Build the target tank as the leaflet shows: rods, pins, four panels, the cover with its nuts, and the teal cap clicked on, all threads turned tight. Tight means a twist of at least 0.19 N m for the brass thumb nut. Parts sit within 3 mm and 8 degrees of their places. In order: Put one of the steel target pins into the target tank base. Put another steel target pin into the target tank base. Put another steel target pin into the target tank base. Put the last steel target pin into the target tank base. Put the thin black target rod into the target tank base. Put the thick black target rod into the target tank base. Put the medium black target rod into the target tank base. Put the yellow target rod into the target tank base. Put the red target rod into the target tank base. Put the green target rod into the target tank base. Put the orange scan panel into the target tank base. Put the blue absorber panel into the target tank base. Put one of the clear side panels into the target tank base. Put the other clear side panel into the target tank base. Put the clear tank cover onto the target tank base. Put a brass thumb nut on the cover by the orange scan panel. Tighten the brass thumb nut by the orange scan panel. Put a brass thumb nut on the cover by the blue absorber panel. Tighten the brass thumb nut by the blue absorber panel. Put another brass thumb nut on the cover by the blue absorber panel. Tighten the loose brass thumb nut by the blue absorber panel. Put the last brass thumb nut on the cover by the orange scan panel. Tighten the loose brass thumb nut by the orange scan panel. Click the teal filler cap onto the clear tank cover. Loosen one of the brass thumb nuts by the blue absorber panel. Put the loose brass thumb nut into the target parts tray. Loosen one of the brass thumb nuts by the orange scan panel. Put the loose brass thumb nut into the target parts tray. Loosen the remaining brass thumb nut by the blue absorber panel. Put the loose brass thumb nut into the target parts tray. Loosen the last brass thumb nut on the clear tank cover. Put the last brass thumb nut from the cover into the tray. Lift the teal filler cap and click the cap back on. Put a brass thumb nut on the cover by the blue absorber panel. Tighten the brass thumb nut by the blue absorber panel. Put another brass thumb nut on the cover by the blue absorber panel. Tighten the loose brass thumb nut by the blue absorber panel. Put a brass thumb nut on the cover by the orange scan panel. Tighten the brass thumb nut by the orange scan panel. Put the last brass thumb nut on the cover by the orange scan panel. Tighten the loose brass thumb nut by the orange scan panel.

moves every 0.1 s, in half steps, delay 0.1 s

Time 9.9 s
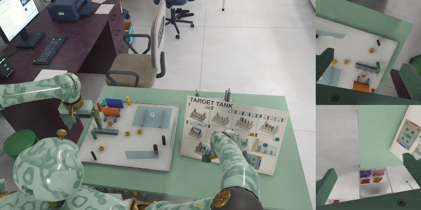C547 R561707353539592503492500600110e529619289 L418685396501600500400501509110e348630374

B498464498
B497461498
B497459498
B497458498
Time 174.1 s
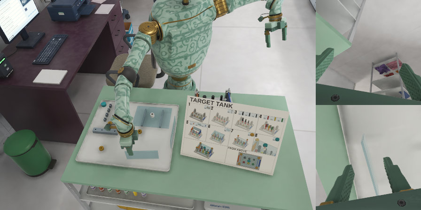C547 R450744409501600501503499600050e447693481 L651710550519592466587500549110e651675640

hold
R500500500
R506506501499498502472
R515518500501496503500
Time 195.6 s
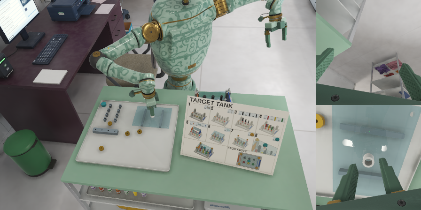C547 R471751471500600500478500597036e409686507 L651710550519592466587500549110e651675640

R500528500
R500526500
R500520500
R500514500
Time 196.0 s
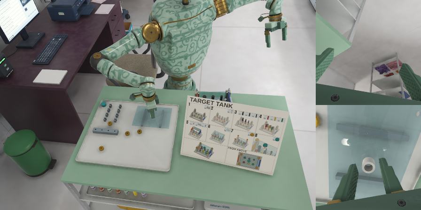C547 R471757471500600500477500597036e410688507 L651710550519592466587500549110e651675640

R499508502
hold
hold
R500498500500500500464
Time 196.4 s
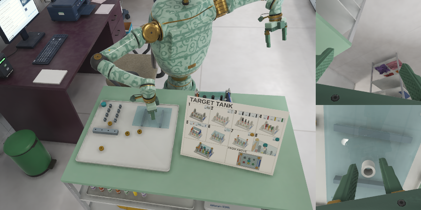C547 R471759471500600500477500597036e410689507 L651710550519592466587500549110e651675640

hold
hold
hold
R500496500
R500484500
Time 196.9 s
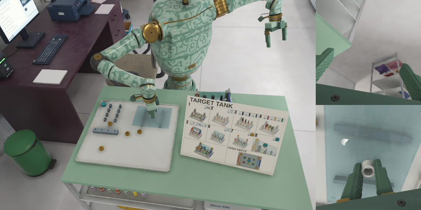C547 R471759471500600500477500597019e410689507 L651710550519592466587500549110e651675640

R499466502
R499440502499498502500
R499418502499496502500
R506408502500496500500
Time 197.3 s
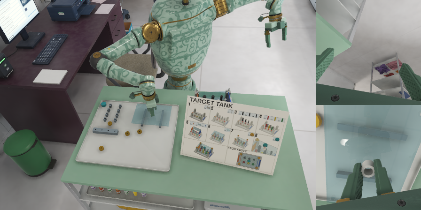C547 R471752471500600500476500597019e409687507 L651710550519592466587500549110e651675640

R516408504
R540426508500496500500
R565446510
R587472511502496501500
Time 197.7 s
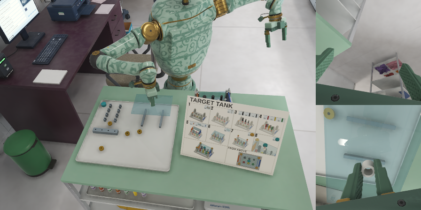C547 R475734472500600500474500596019e411687505 L651710550519592466587500549110e651675640

R599488512502496501500
R603496513500496500500
R604498516498496499500
R604498516500496500500
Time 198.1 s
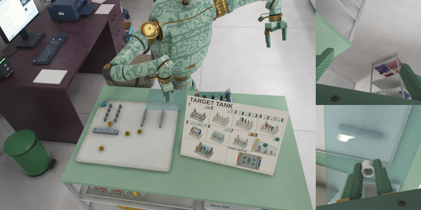C547 R495731474499600500471500596019e428696491 L651710550519592466587500549110e651675640

R605496514501496498500e593496455
R603496513501496498500
R602496515501496498500
R602498515501496498500
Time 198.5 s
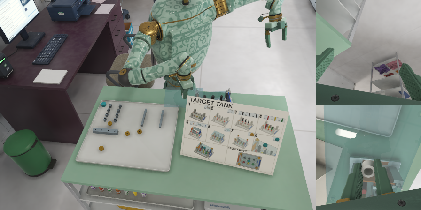C547 R518731477498600500468499595019e449696480 L651710550519592466587500549110e651675640

R605498514499496497500
R602498515498496499500e601506493
R597498513500496500500
R584500512501496498500
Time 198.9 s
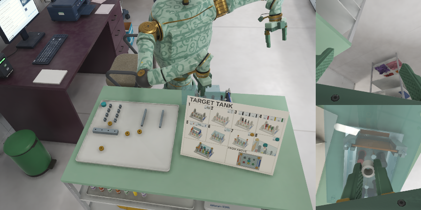C547 R540731480498600499466500594019e472696477 L651710550519592466587500549110e651675640

R563504510
R539516506
R520524504
R506516501
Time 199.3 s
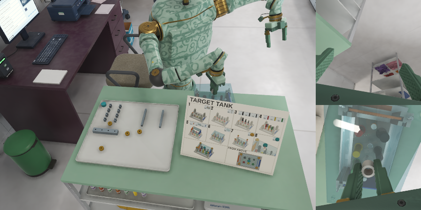C547 R554732481498600499464500593019e486697478 L651710550519592466587500549110e651675640

R500504500
hold
R499498502
hold
R497502501501500498500
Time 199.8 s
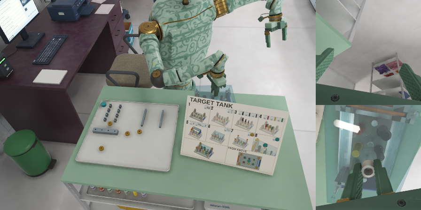C547 R555735482499600499464500593019e486699479 L651710550519592466587500549110e651675640

R497508501
R497508501499500497500
R499508502
R500506500
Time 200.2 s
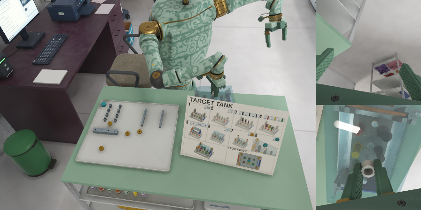C547 R555736482500600499464501593019e485701479 L651710550519592466587500549110e651675640

R500506500
hold
hold
hold
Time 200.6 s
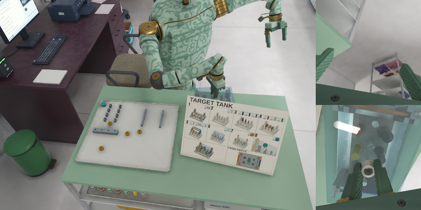C547 R555738482500600499464501593019e485702480 L651710550519592466587500549110e651675640

R499506502
R497516501e499522506
R497516501
R500512500500500500510
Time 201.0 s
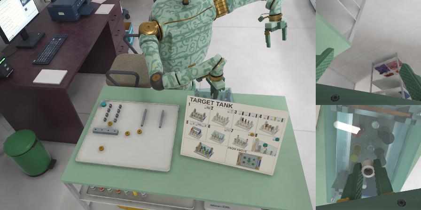C547 R555741482500600499464501593019e485704480 L651710550519592466587500549110e651675640

R500504500500500500509
hold
hold
R500498500
R499484502
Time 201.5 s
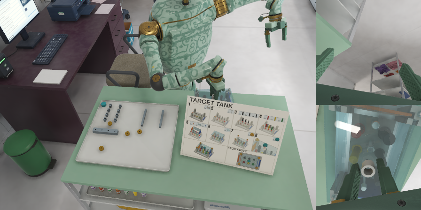C547 R555742482500600499464501593028e485706481 L651710550519592466587500549110e651675640

R497468501500500500511
R487460501
R472464499
R450478494500502500500
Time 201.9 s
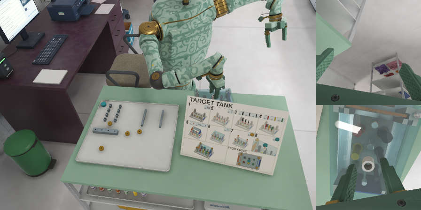C547 R554736482500600499464501593039e484701479 L651710550519592466587500549110e651675640

R430492492
R411498490500504500500e414502498
R398500489e402504506
R392500489502504501500e397498513
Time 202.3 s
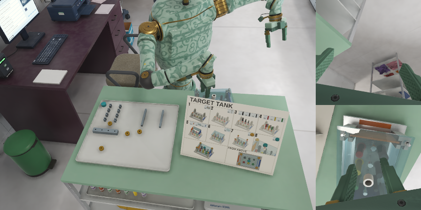C547 R540733480501600499466501594039e470699478 L651710550519592466587500549110e651675640

R392500489e394496520
R392502489501502503500e397496528
R390500488499504502500e396494536
R390500488
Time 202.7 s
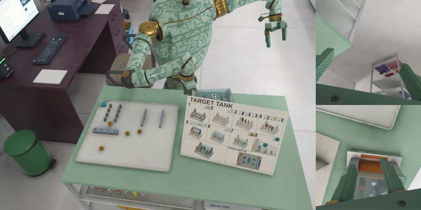C547 R517733477501600499468501595039e447699482 L651710550519592466587500549110e651675640

R390500488501504503500
R392500489
R392500489500502500500
R393500487500504500500
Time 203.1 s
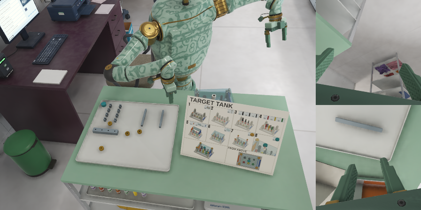C547 R494733475500600500470500596039e425695493 L651710550519592466587501549110e651675640

R393500487499504502500
R393500487
R393498487499502502500
R394498488500504500500
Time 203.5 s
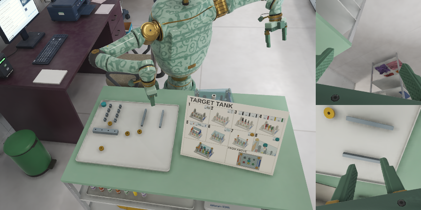C547 R470734472500600500473500596039e408681509 L651710550519592466587500549110e651675640

R394498488500504500500
R393498487
R393498487499502502500
R392500489499504502500
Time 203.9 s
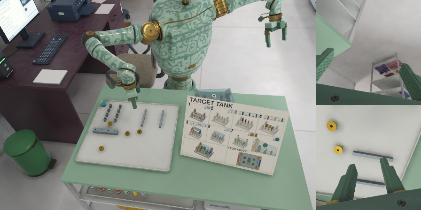C547 R447733469501600500475500597039e401666524 L651710550519592466587500549110e651675640

R394500489
R399502487500504500500
R405508488e493502521
R423528491499502502500e493512510
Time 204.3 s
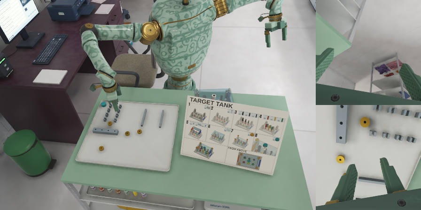C547 R424734467501600500478500597039e400661532 L651710550519592466587500549110e651675640

R446548494499502502500
R473558497499502502500
R493560497499502502500
R501558498499502502500
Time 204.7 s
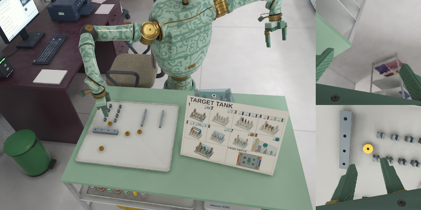C547 R412743465500600500479500598039e399664533 L651710550519592466587500549110e651675640

R500556500
R500548500498502499500
R500536500
R502520501500500500500
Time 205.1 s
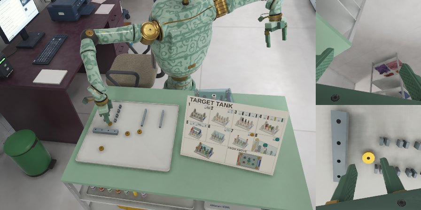C547 R412755465500600500481500598039e399667529 L651710550519592466587500549110e651675640

hold
hold
hold
R499516502
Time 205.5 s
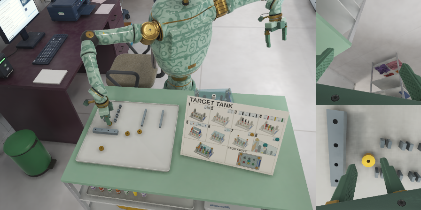C547 R412757465500600500481500598039e399668528 L651710550519592466587500549110e651675640

R499532502
R500532500
R500524500
R500512500
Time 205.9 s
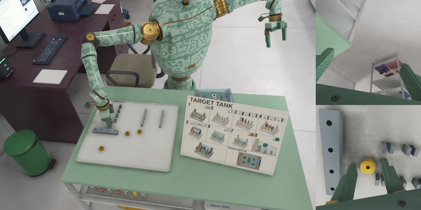C547 R412763465500600500481500598039e400670526 L651710550519592466587500549110e651675640

hold
hold
R500498500500500500461
hold
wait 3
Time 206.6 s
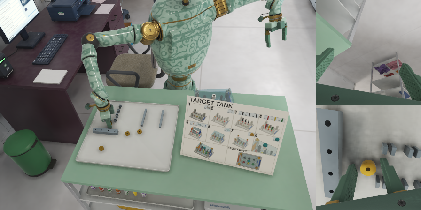C547 R412764465500600500481500598039e400670525 L651710550519592466587500549110e651675640

hold
hold
hold
R499498502
R499484502
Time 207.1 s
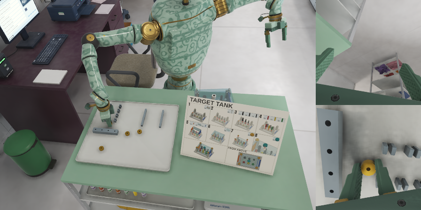C547 R412764465500600500481500598022e400670525 L651710550519592466587500549110e651675640

R500466500
R500446500500492500500
R499436502500482500500
R499432502500472500500e493488525
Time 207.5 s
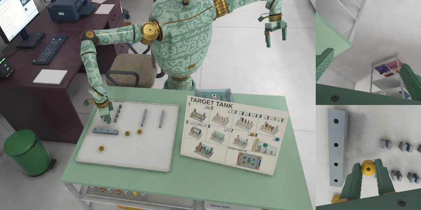C547 R412755465500600500476500597022e399668528 L651710550519592466587500549110e651675640

R501432503500464500500
R500432500500462500500
R502436501500462500500
R511438505500462500500
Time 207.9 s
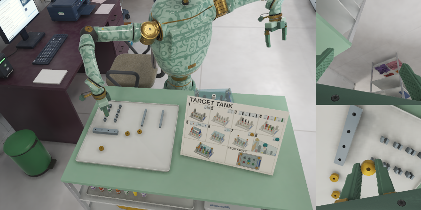C547 R412741465500600500452500588022e398665533 L651710550519592466587500549110e651675640

R523442508502462501500
R537452511502462501500
R550468515500462500500
R558482516500464500500
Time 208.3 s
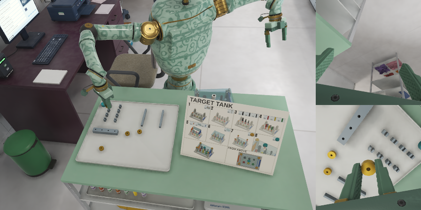C547 R418730467500600500429500570022e398662535 L651710550519592466587500549110e651675640

R562494518500464500500
R565500517500462500500e500514489
R565500517500462500500e499518487
R562500518500462500500
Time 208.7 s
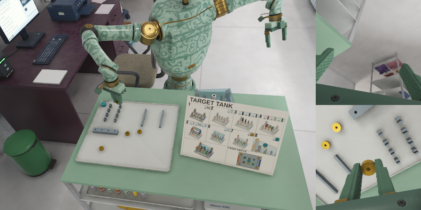C547 R432728470499600500412500548022e398663534 L651710550519592466587500549110e651675640

R562500518501462498500
R564500519503464499500
R565498517500464500500
R565500517500462500500
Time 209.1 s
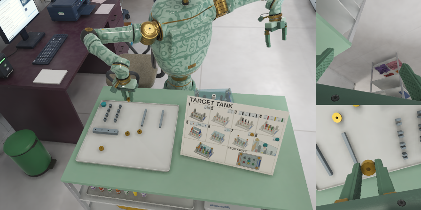C547 R445728474500600501402499522022e399666530 L651710550519592466587500549110e651675640

R562500518500462500500
R562500518500462500500
R562500518500462500500
R564500519500462500500
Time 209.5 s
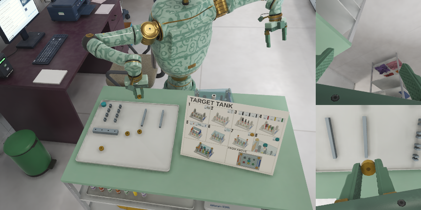C547 R459728478499600500400499493022e401670522 L651710550519592466587500549110e651675640

R564498519500462500500
R564498519502462501500
R565500517503462499500
R563500516501464498500
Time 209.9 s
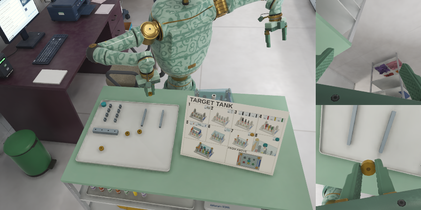C547 R473728481499600500407499464022e406678511 L651710550519592466587500549110e651675640

R562500518500464500500
R562500518500462500500
R564500519500462500500e555530447
R564498519500462500500
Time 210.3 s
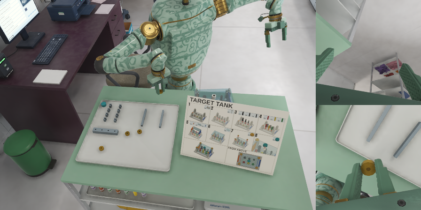C547 R487728485499600501420500440022e416688499 L651710550519592466587500549110e651675640

R564498519500462500500
R563500516500464500500
R563500516500462500500
R563498516501462498500e565508465
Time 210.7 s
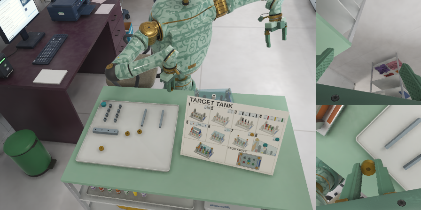C547 R501728488498600500440499420022e430693489 L651710550519592466587500549110e651675640

R564498519501462498500e566500467
R564498519500462500500e567494470
R564498519498464499500e567496474
R562498518499464497500e567500481
